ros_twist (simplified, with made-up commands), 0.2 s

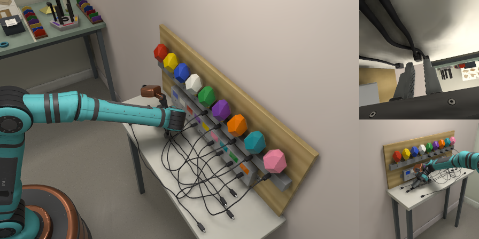R 746 296 849, -24 80 -56, -96 -28 0, 16. Camera 682 -624 1761, 13 68 -72, 98 -18 0

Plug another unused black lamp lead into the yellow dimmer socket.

twist: {linear: {x: -0.001, y: 0.002, z: -0.024}, angular: {x: -0.01, y: 0.01, z: -0.01}}
gripper: {position: 0.016}
